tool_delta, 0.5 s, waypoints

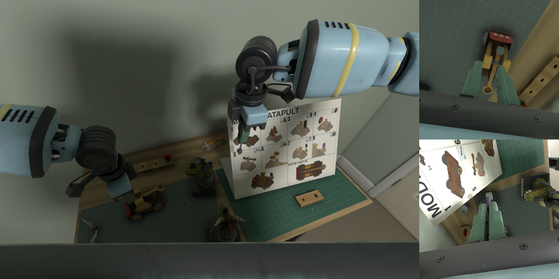R 89 365 350, 0 100 -1, 22 -1 -98, 3. L -235 504 252, 0 100 0, -52 0 86, 22. Base. Camera 643, 0 73 68, 100 0 0

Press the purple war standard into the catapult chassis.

R498500500500500500497 L502500500500500500500 B451550587
